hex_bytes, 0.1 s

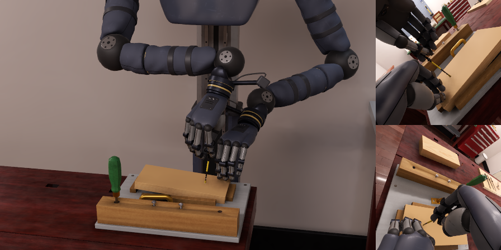R 47 542 1236, -2 100 5, -55 3 -83, 0, tips 6 52 118, 21 45 122, 3 60 126, -13 58 121, -29 61 110. L 83 613 1267, -20 92 -33, 48 38 79, 0, tips 14 -41 124, 21 -55 126, 4 -55 125, -12 -56 122, -28 -58 109. Base. Camera 652, 0 36 93, 100 1 0

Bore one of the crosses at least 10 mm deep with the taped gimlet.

7FD7F97C18007E97698FF8247AC7F97FF8527F18008008008008008008118227FC800800800800800800D33800800800800800800800800800800800800800800800800800800
